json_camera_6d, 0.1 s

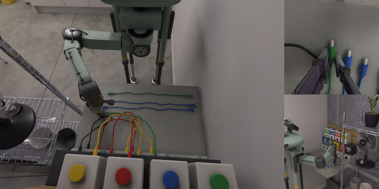R -225 97 831, -6 45 89, -3 -89 45, 12. Base. Camera 802, -2 -45 -89
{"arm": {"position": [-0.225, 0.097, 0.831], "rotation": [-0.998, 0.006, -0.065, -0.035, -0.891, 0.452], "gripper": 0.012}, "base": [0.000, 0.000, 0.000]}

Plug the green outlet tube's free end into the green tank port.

{"arm": {"position": [-0.226, 0.079, 0.796], "rotation": [-0.998, 0.005, -0.066, -0.035, -0.891, 0.453], "gripper": 0.000}, "base": [0.000, 0.000, 0.000]}
